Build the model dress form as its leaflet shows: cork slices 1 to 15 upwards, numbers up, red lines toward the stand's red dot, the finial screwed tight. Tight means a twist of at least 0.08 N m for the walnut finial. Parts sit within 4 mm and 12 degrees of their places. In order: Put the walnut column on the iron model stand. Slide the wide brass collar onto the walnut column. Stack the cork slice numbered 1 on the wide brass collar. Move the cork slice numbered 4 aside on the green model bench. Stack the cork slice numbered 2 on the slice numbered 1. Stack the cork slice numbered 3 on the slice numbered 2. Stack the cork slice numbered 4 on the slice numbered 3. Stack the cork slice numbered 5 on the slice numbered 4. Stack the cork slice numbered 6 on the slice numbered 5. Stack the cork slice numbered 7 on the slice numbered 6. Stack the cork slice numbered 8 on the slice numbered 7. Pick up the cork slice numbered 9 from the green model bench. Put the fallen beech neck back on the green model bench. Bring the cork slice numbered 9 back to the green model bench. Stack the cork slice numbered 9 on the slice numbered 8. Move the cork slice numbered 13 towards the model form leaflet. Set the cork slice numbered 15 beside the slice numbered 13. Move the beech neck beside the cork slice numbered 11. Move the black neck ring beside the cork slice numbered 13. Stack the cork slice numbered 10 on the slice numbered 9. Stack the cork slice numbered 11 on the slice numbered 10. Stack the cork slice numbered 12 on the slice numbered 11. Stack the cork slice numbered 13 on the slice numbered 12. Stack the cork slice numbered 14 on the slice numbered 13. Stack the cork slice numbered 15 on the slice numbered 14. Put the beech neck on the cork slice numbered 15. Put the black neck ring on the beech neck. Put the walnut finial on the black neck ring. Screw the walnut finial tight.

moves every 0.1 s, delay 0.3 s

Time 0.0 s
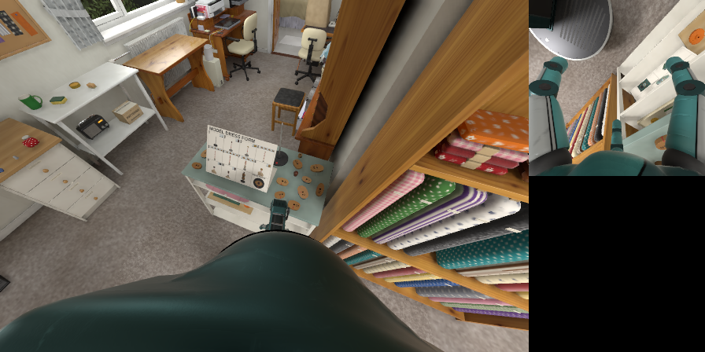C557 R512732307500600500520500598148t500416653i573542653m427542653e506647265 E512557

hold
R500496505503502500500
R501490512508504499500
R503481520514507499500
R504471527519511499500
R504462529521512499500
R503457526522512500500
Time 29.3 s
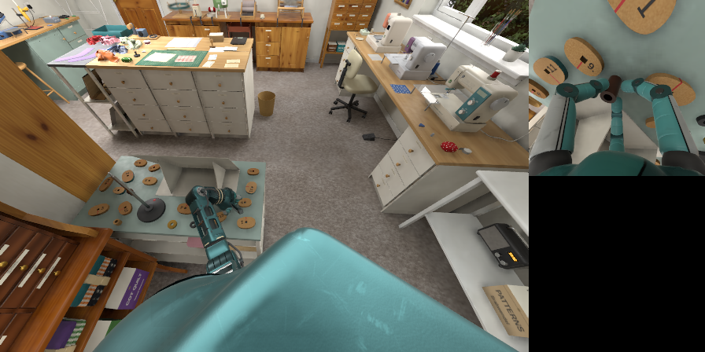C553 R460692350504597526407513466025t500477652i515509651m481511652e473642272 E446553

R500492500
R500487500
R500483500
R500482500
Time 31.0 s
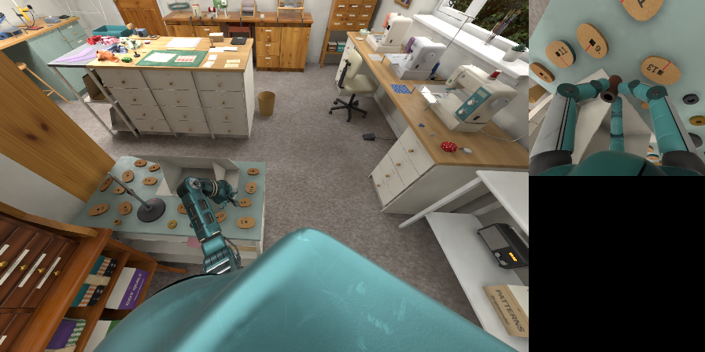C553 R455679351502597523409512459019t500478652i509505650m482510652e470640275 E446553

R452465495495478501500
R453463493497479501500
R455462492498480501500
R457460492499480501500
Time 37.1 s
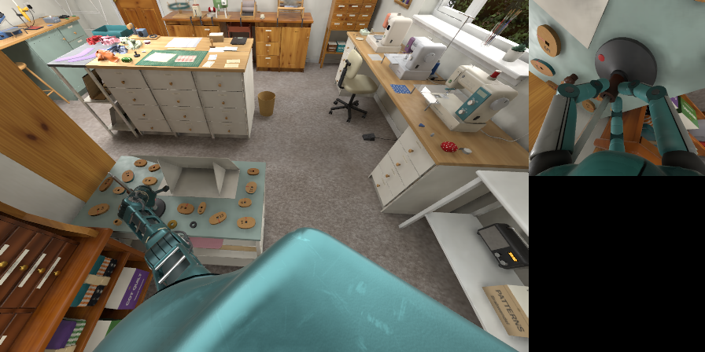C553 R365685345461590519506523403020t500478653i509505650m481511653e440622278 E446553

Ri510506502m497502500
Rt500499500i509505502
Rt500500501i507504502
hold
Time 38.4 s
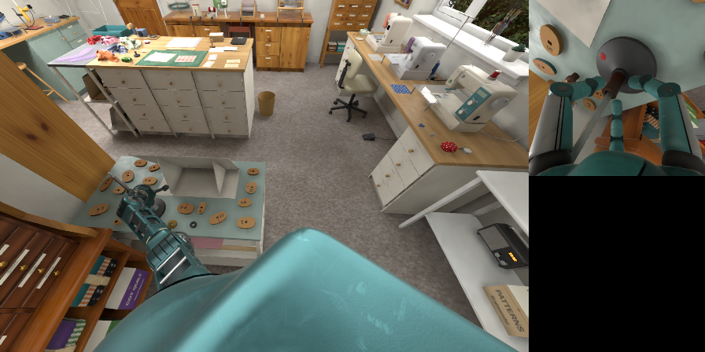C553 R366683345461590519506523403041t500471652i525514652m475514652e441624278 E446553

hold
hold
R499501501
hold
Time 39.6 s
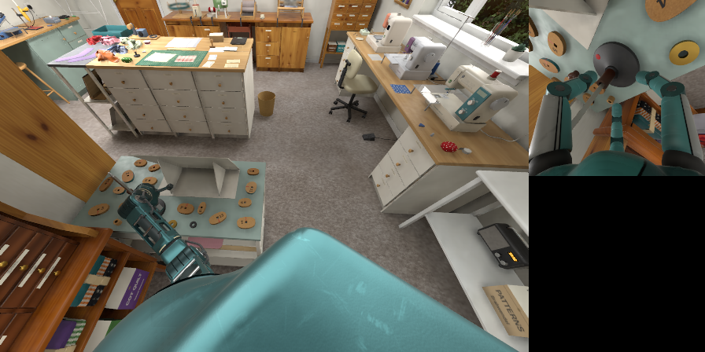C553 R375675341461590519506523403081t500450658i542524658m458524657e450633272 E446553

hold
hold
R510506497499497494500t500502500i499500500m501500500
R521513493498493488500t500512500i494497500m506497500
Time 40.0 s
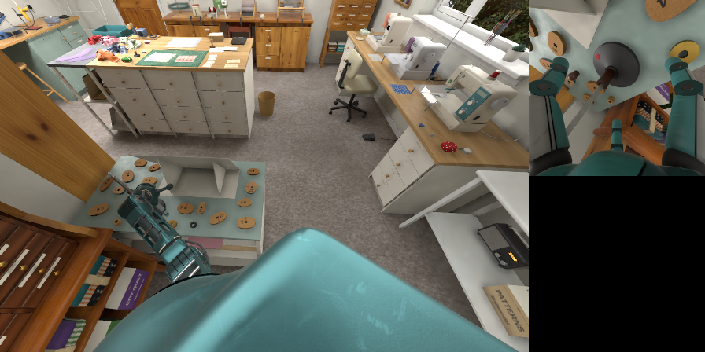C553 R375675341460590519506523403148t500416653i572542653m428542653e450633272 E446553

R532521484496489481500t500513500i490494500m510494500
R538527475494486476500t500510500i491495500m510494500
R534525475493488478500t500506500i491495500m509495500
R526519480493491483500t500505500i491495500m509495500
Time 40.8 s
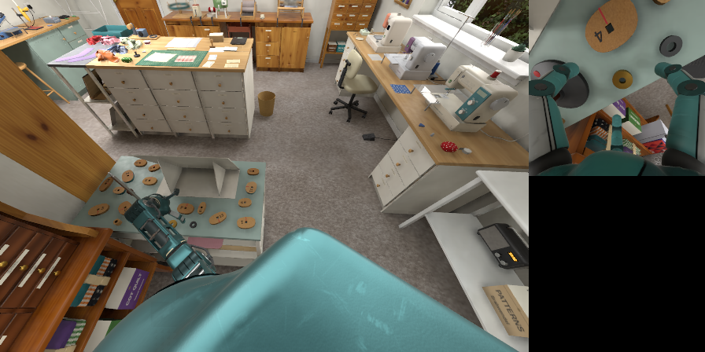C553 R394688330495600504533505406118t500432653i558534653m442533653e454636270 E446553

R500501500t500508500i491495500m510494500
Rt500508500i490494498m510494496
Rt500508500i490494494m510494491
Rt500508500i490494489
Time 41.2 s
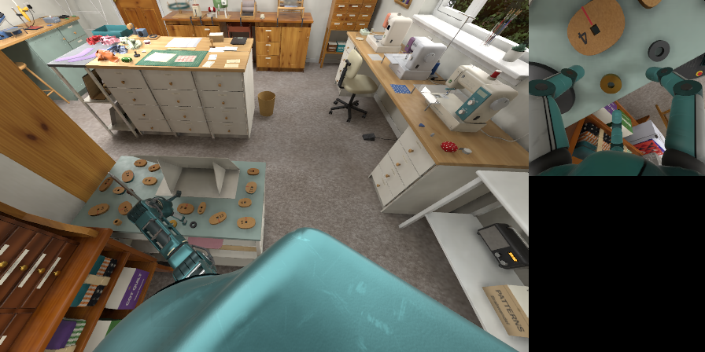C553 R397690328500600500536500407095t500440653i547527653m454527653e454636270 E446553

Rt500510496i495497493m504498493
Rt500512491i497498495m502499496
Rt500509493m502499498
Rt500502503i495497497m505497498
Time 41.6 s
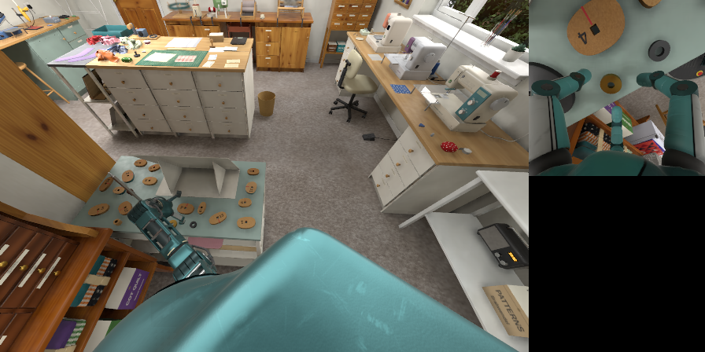C553 R397691328500600500536500407068t500450653i534520647m467519645e454636270 E446553

Rt500499501i500500499m500500499
Rt500503495m499500500
R500501500t500504495i498499499m502499499
R500508498t500502495i501501500m499501500
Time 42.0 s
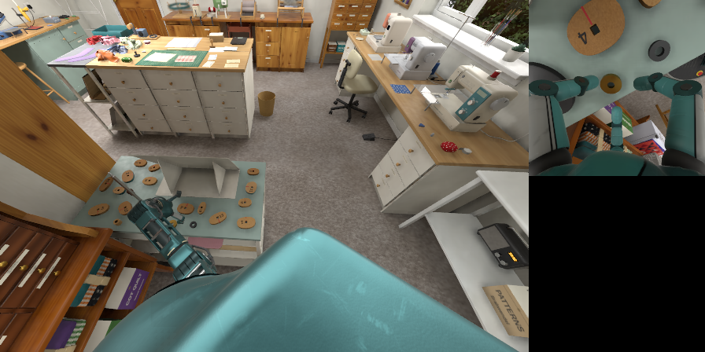C553 R397691328500600500536500407055t500462647i530517641m470517641e454636270 E446553

R500515497
R501518498m498501501
R501517499
R500514500
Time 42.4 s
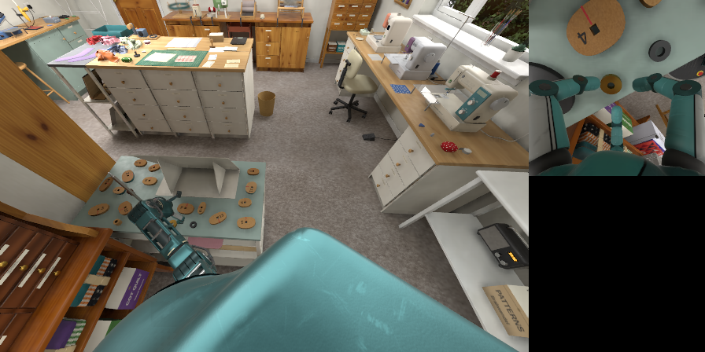C553 R397692328500600500536500407052t500465643i529517641m471517640e454636270 E446553

R500511500
R500508500500500500500
R500506500t500502498i498499496m502499496
R500503500t500506496i496498496m504498496
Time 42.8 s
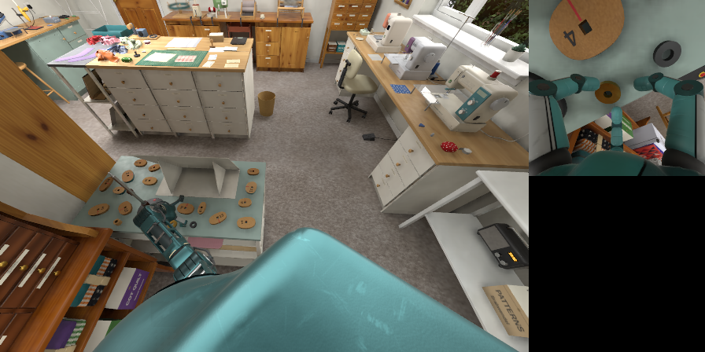C553 R397700328500600500536500407055t500464641i531518641m469518641e454636269 E446553

R500503499t500505496i496498496m504498496
Ri496498499m504498499
Rt500498502i496498500m499500500
R500497500i498499499m501499499
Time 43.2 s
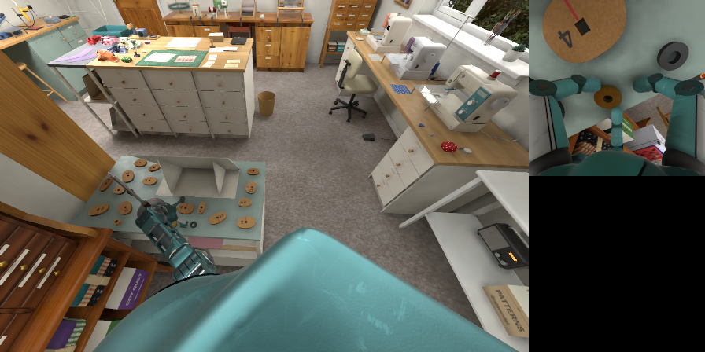C553 R397702328500600500536500407050t500467639i529517638m471517638e454636270 E446553

R500495501t500502501i496498497m505497497
R500493501t500507496i492495495m510494495
R500491500t500507495i492495496
R500489500t500507494m508495496
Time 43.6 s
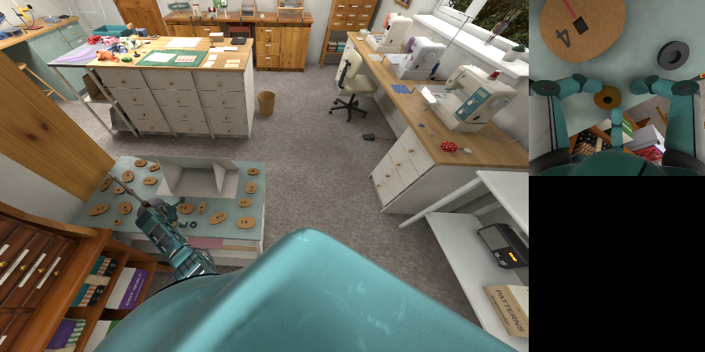C553 R397702327500600500536500407045t500467639i525514637m473516637e454636269 E446553

R500487499
R500485500t500507496m509495496
R500485500i500500501
R500488500
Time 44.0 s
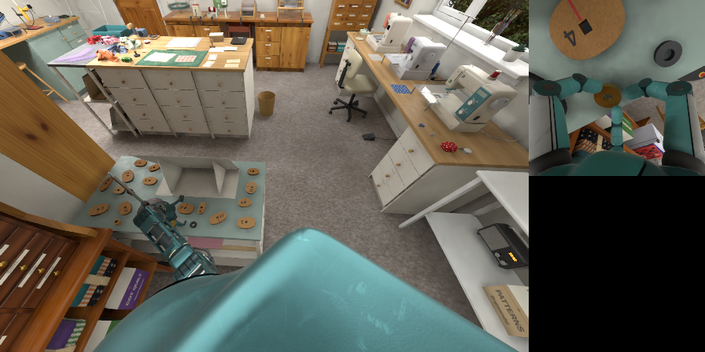C553 R397698327500600500536500407037t500468638i517510632m475515636e454637269 E446553

R500491500
R500494500
hold
hold
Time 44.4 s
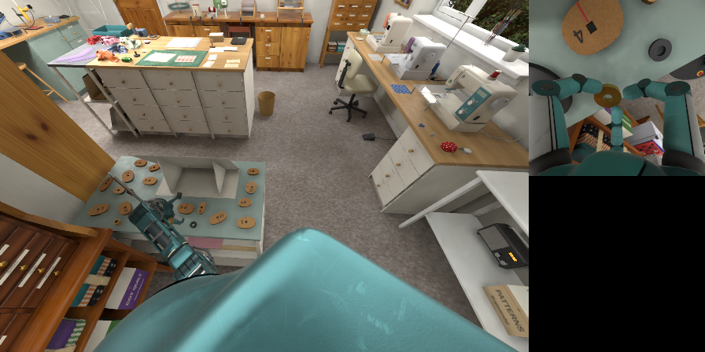C553 R397692327500600500536500407036t500468637i516509632m475515636e454637269 E446553

hold
R493494506496501501500
R485486512492503501500
R479471519488504502500t500507497m509494494
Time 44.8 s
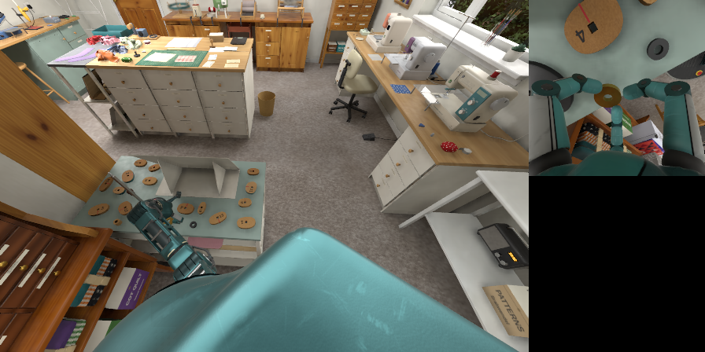C553 R397691327500600500536500407036t500468637i516509633m475515636e454637269 E446553

R477460521486505502500
R481449520487504501500
R489444515490502499500
R495441508493499497500
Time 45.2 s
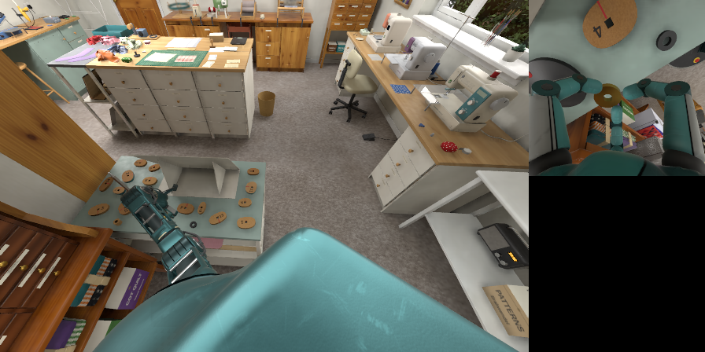C553 R390682333498599487532488406036t500468637i516509633m475514636e448629277 E446553

R498440503496498496500
R498441499500497495500
R497441496503496494500
R492442492506497495500
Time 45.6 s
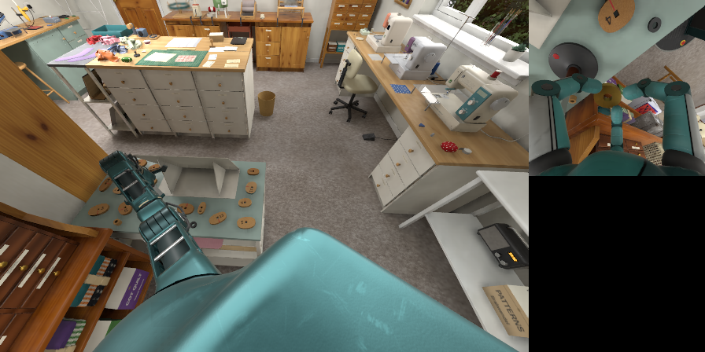C553 R386659338500596473530475408036t500468638i516509633m476514635e438610290 E446553

R485444491509497497500
R474450494510498500500
R465458499511498503500
R465471504509498504500
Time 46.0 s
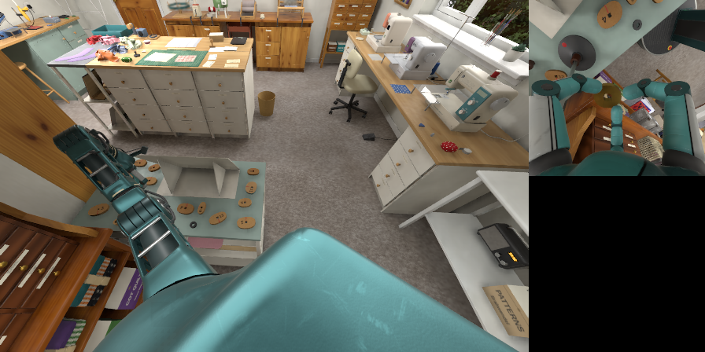C553 R383634336507598480532478408036t500468638i516509633m476514635e432600292 E446553

R471483507506499504500
R483493508503499503500
R492498506
R498500503501500502500
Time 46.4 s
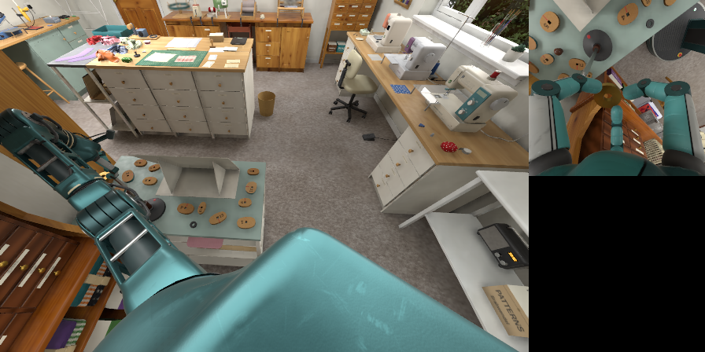C553 R370618337504600494535493407036t500468638i516509633m476514635e424587289 E446553

hold
R500500500
hold
hold
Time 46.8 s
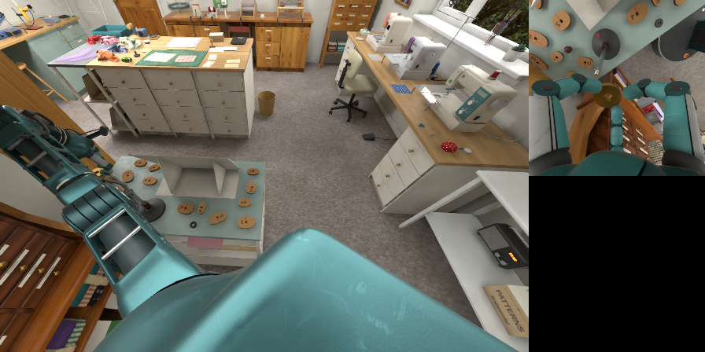C553 R366617338501600496536496407036t500468638i516509633m476514635e422582288 E446553

hold
R500502506501497498500
R499504511503494497500
R498506514504492497500
R498509514503492497500
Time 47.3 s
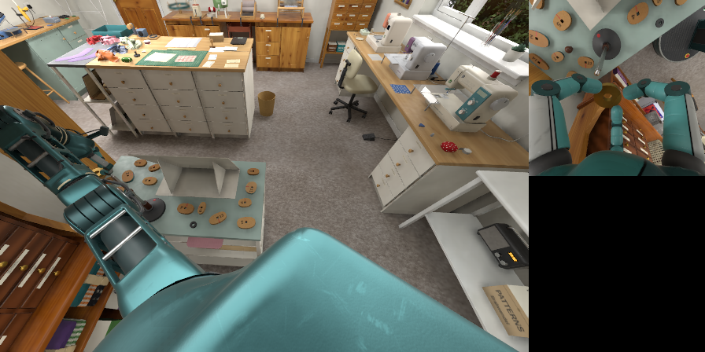C553 R366617339502600496536496407036t500468638i516509633m476514635e422582289 E446553

R499508511503494498500m508494495
R499506508502497499500m508494495
R499505504501498499500m508494495
R500502502m508494495
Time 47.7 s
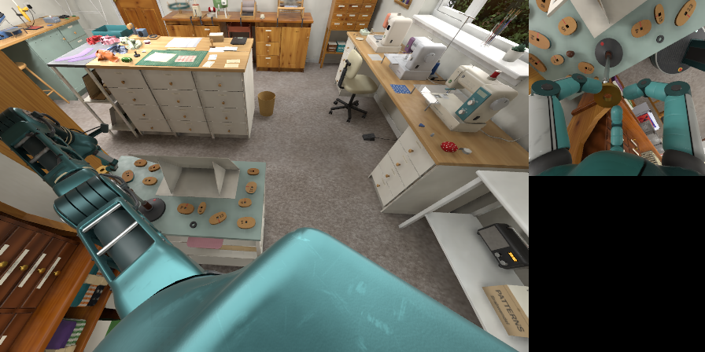C553 R366621345507600501546498411036t500468638i516509633m476514635e422577290 E446553

R500503501m508494495
R500504501t500507497m508494495
R500507500m508494495
R500509500m508494495
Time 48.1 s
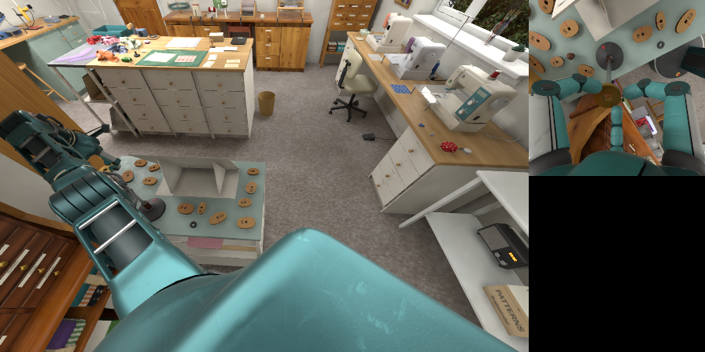C553 R366622346508600502548498412036t500468638i516509633m476514635e422574290 E446553

R500510500m508494495
R500511500m508494495
R500514499m508494495
R500516500501500501500m507494495
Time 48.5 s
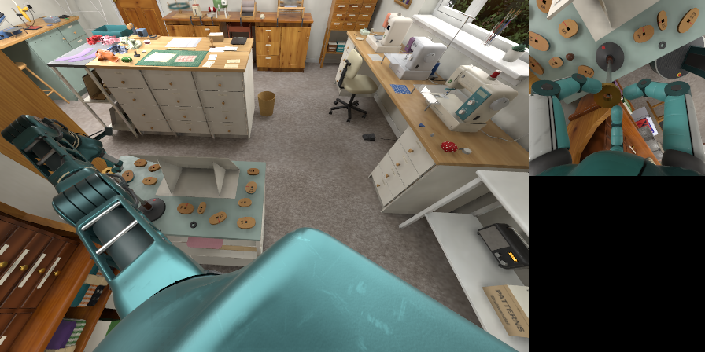C553 R366626347508600502548498412036t500467638i516509633m476514635e422576290 E446553

R500519500501500506500m507494495
R500521500500500512500m507494495
R501522501500499515500m507493496
R500524501500499517500m507493496
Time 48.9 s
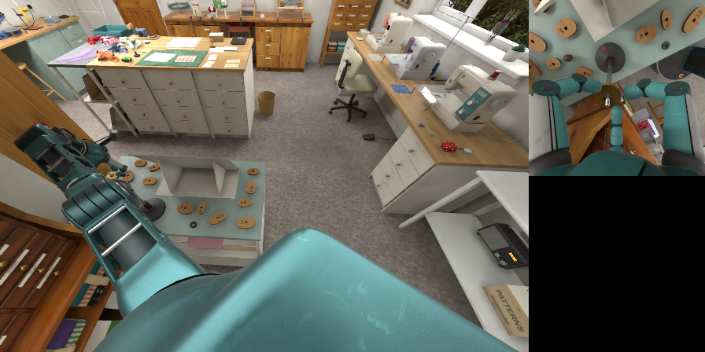C553 R365633346505600503548501412036t500467638i516509633m476514635e424585290 E446553

R500529501500499521500m507493496
R499529500500499525500m507493496
R499523500500499526500m507493496
R499520501500500521500m507493496
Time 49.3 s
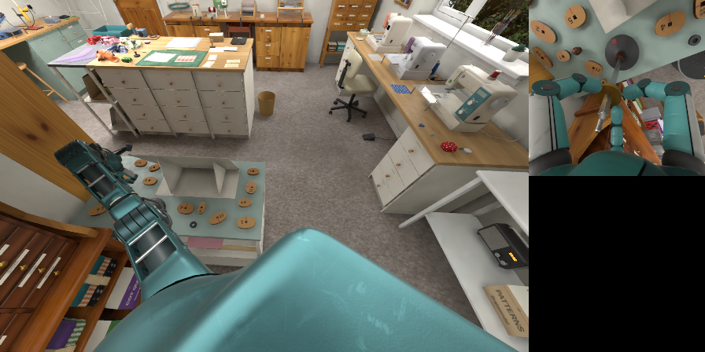C553 R365642347483599503548511413036t500468638i516509633m476514635e430602289 E446553

R500525500500500512500m507493496
R499533500m507493496
R499543500500500501500m507493495
R500547500m507493495
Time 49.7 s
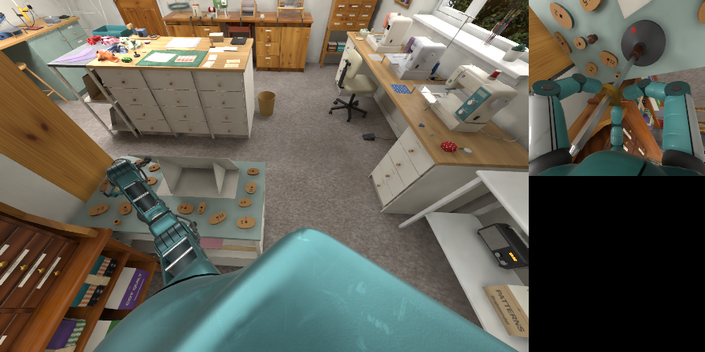C553 R364652347453588503543526413036t500468638i516509633m476514635e443621285 E446553

R500545500m507493496
R500537500m507493496
R500527500m507493496
R500518500m506493496
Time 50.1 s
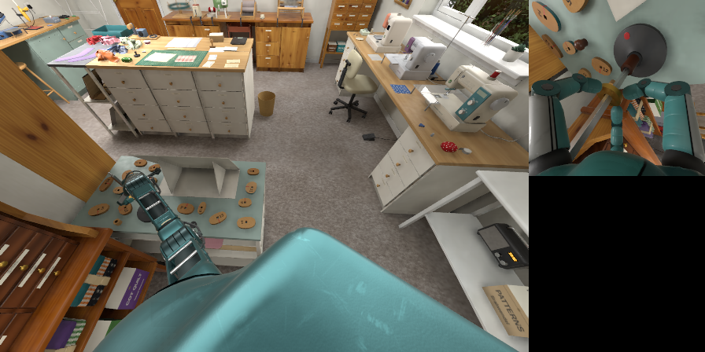C553 R364670346451587503542527413036t500468638i516509633m476514635e447624283 E446553

R500512500m506493496
R500508500m506493496
R500507500m506493496
R500506500m506493496
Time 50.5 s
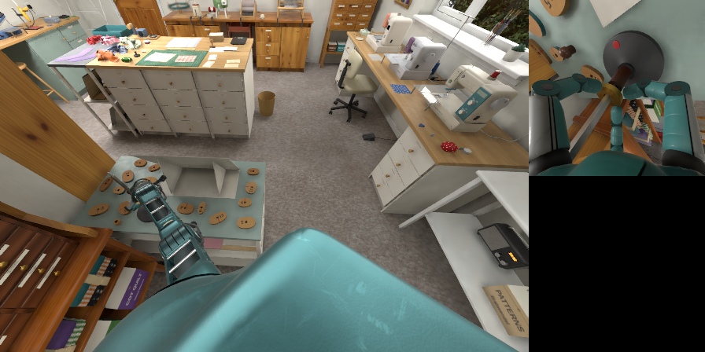C553 R364681346451587503542527413036t500468638i516509633m476514635e446623284 E446553

Rm506493496
Rm506492496
Rt500507496m506492496
Rm506492496
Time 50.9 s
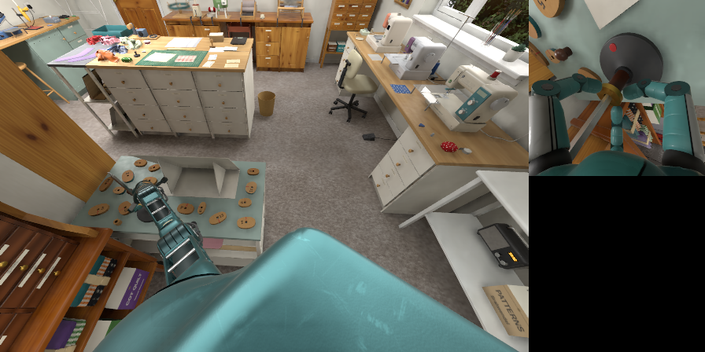C553 R364684346451587503542527413036t500468638i516509633m476514635e445623284 E446553

Rm506492496
Rm506492496
Rt500504498m503496498
Rt500500501m501500500
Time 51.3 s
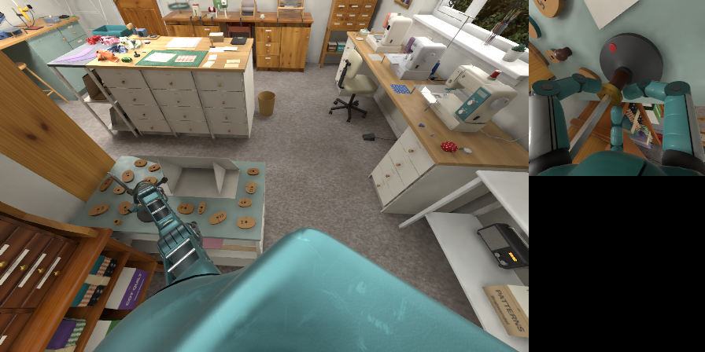C553 R364684346451587503542527413036t500468638i516509633m476514635e445622284 E446553

Rt500499500i501501500m499500500
Rt500498503i502501500m498501500
Rt500498503i503502500m497501501
Rt500498502i509505502m496502503
Rt500500499i510506505
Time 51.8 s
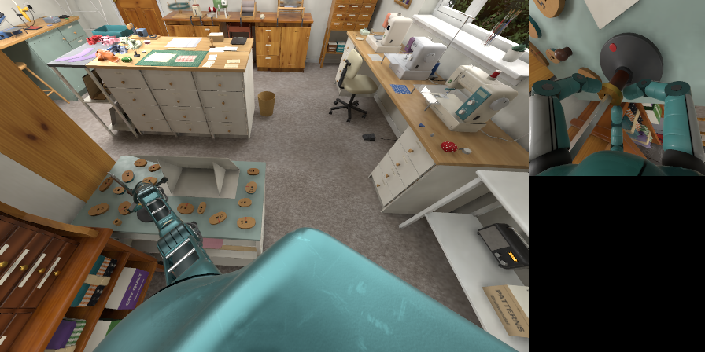C553 R364684346451587503542527413037t500467639i517510633m476514635e445623284 E446553

Rt500501497
Rt500501498i505503503m499501501
hold
hold
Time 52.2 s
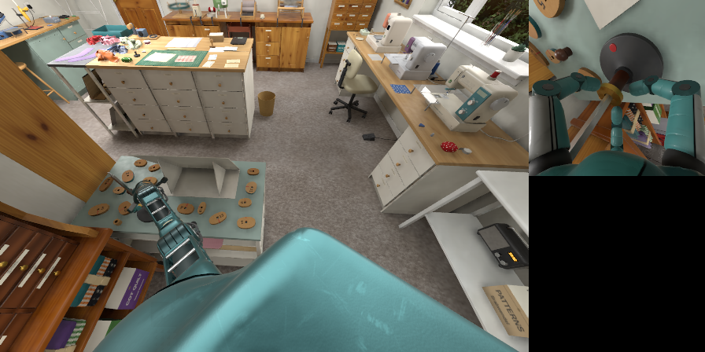C553 R364684346451587503542527413047t500465640i526515636m472516638e445622284 E446553

hold
R500497500t500499501i502501503m498501503
R501494500
R503491500t500499501m498501502
R508488500
R521481500
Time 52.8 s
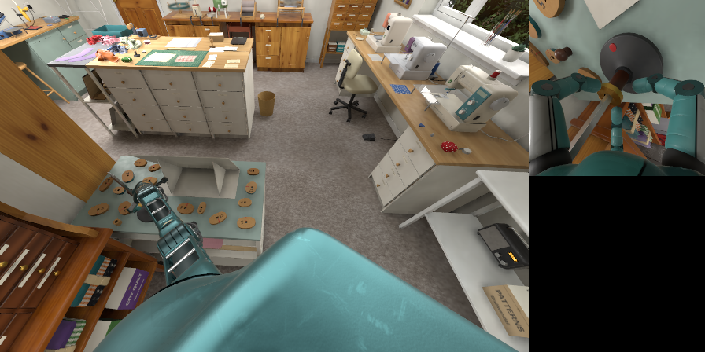C553 R364683346451587503542527413051t500466639i529517639m471517639e445623284 E446553

R532477500
R525484500
hold
hold
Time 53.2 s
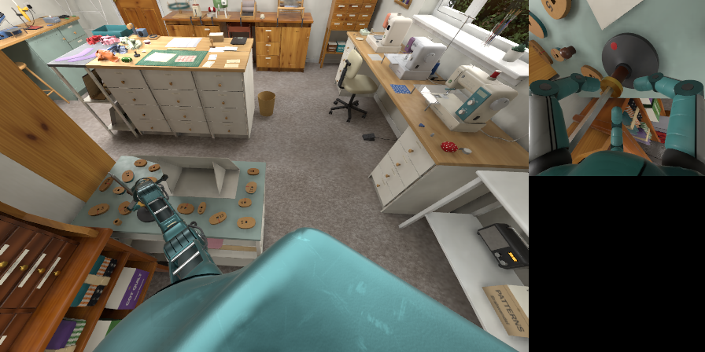C553 R368678346451587504542527413054t500465640i531518641m469518641e450627282 E446553

hold
hold
R501499500
Rt500498502i502501502m498501502
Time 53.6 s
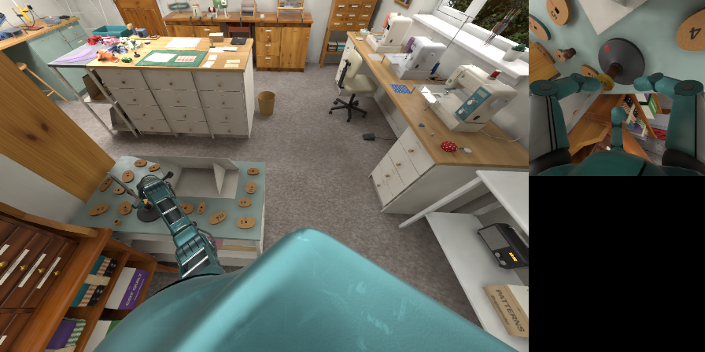C553 R374674346451587503542527413054t500465640i531518641m469518641e454631280 E446553

Rt500488508i511507508m489506508
Rt500471512i526515512m474515512
Rt500460509i533519509m467519509
Rt500465503i529517503m471517503
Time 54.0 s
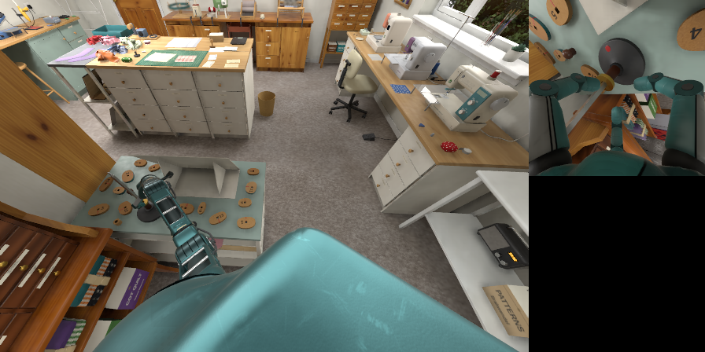C553 R374674347451587503542527413055t500465641i531518641m469518641e454631280 E446553

Ri518510499m483510499
hold
Rt500497500
Rt500499500
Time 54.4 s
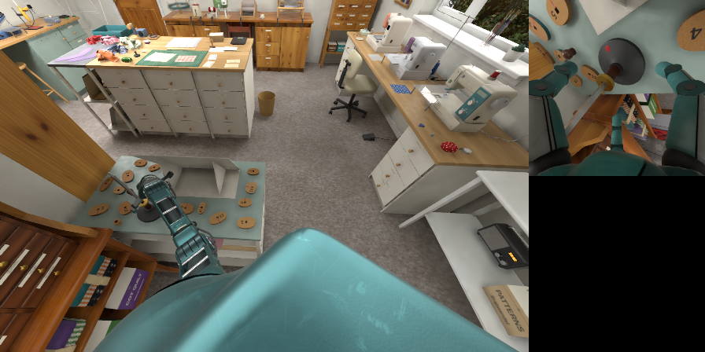C553 R374674347451587503542527413135t500423653i565538654m435538654e454631280 E446553

hold
R503500499498503501500t500512500i495497500m505497500
R508501498495507504500t500513500i490494500m509495500
R515502497490513508500t500511500i490494500m510494500
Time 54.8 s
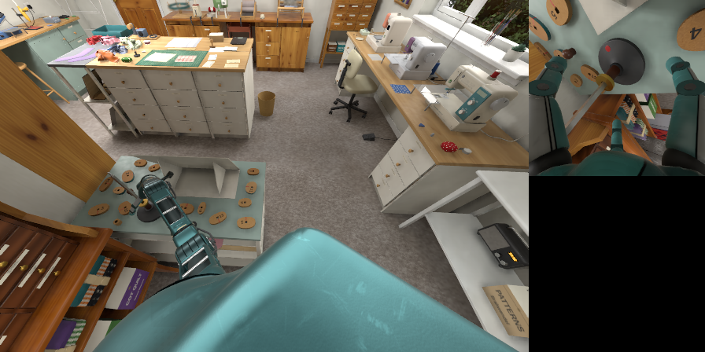C553 R374674347451587503542527413148t500415652i573542652m428542653e454631280 E446553

R521502495486518512500t500507500i490494500m509495500
R524500495484521514500t500505500i490494500m509495500
R525499494484522515500t500505500i490494500m509495500
R525496495485523515500t500505500i490494500m509495500
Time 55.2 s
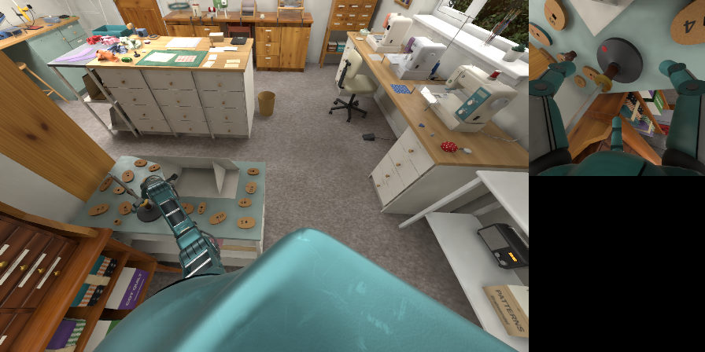C553 R378674346446584502531522408129t500428652i563537653m436537653e457634278 E446553

R524494496485524515500t500507500i490494500m509495500
R524493497485524516500t500508500i490494500m510494500
R524492496486523516500t500508500i496498500m510494500
R524490496487523517500t500508500i496498500m504498500
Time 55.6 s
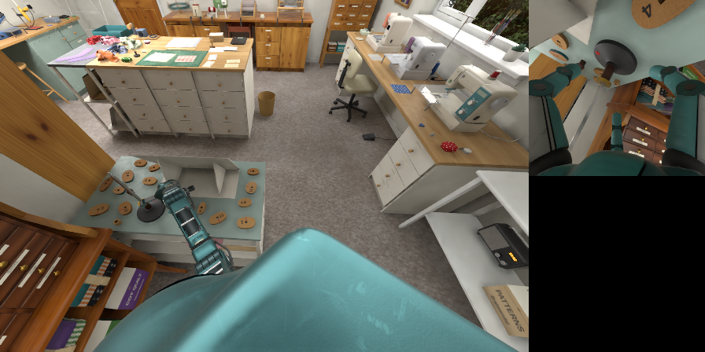C553 R388673343430571505497503400107t500435653i551530653m447530653e467641271 E446553

R524488497488523517500t500508500i496498500m504498500
R524488497488524517500t500508500
R524488497488524517500t500501499i496498499m505497499
R524488497489524518500t500505499i491495498m509495498
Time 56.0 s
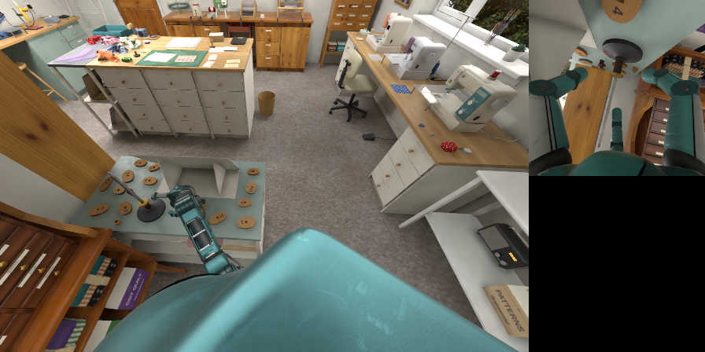C553 R398669342418555519465478409086t500445653i543525653m458524653e475646262 E446553

R524488497489524518500t500501500i499499500m501499500
R524489497489524518500t500506500i496498500m504498500
R524490497489523517500t500501501i504502501m496503501
R524491497490524517500
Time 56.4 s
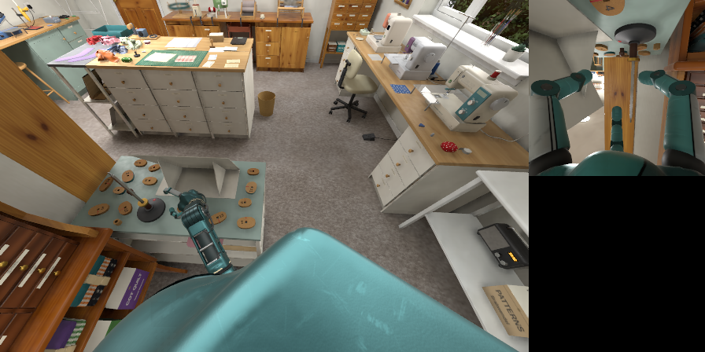C553 R408663342417538540445452432073t500451652i537522652m463521652e482649253 E446553

R524492497490524518500t500499500
R523494496490524518500i502501500
R523496496489524518500
R522498497489524518500
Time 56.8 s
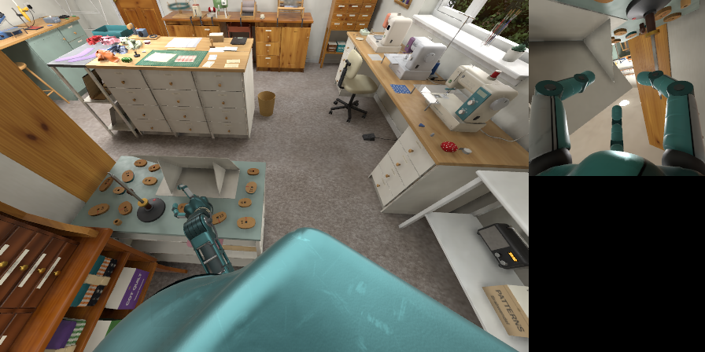C553 R419658341427526564441429462072t500454653i538522652m462522653e486650245 E446553

R521501497490524517500
R520504497490525517500
R520506497489525517500
R520508498489525517500
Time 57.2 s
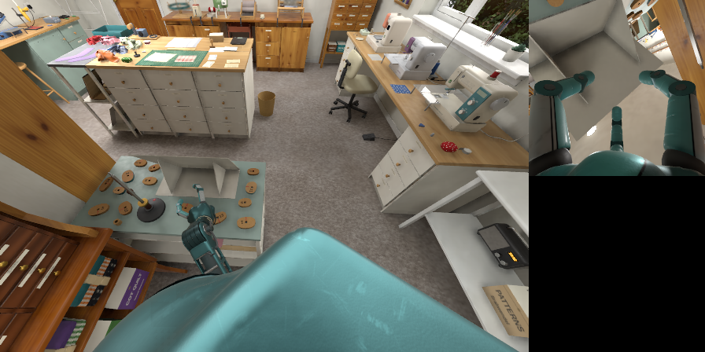C553 R430656340448521583455411494075t500454652i539523652m461523653e489650241 E446553

R520509499490525516500
R519511499490525516500
R519512498490525517500
R520513498490525517500
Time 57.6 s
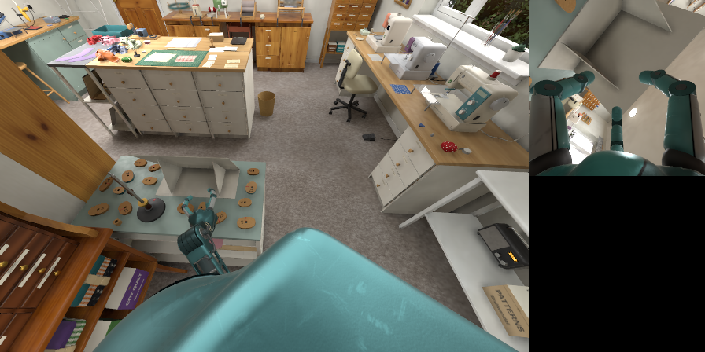C553 R439659339475525594481404520075t500454652i540523652m461523653e490650240 E446553

R520513499490526516500
R520513499491526515500
R520514498491526516500
R520514498491526516500
